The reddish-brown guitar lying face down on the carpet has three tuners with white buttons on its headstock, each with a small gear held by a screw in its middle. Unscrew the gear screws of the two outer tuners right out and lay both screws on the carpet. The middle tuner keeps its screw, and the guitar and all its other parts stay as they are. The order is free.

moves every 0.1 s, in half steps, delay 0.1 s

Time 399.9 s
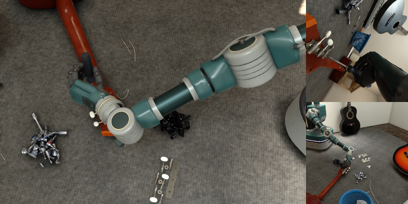C562 R472716382498525597400506496019t504528623i522560625m504563626r487564623l474559609e567668366

R503502501
R504502498
R504502498
hold
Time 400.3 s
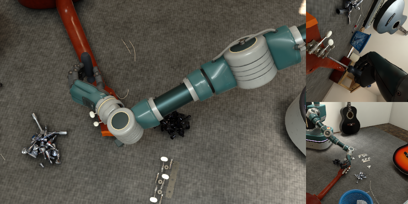C562 R472716382498525597400506496018t504528623i522560625m504563626r487564623l474559609e567668365

hold
R504502498
hold
R504502498498496501500
R504502498498494501500
R504504500498490501500
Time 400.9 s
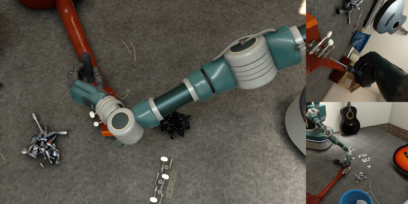C562 R472716382496525597400505495018t503528623i522560625m504563626r487564623l474559609e568670369

R505504497499484503500t507523493i499491497r501496499l501500500
R506504499499478503500
R505504497497474504500
R505504497497468504500e528530575
